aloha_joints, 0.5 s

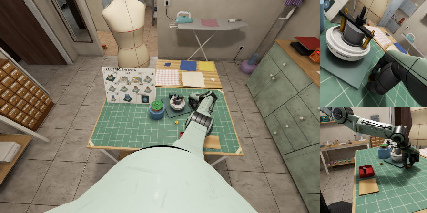R joints 28 48 25 35 -53 -66, 750 -237 881, -1 0 -100, 93 37 0, 18, tips 20 29 148, 20 81 150, 8 52 88, -13 49 79. Torso joints 780. Camera 103 3 1750, 58 3 -81, 5 -100 0
[0.490, 0.830, 0.437, 0.614, -0.920, -1.156, 0.16, 0.020, 0.029, 0.148, 0.020, 0.081, 0.150, 0.008, 0.052, 0.088, -0.013, 0.049, 0.079, 0.780]

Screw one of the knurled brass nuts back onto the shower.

[0.490, 0.857, 0.367, 0.634, -0.883, -1.189, 0.18, 0.019, 0.029, 0.148, 0.019, 0.084, 0.150, 0.008, 0.052, 0.089, -0.013, 0.048, 0.080, 0.780]
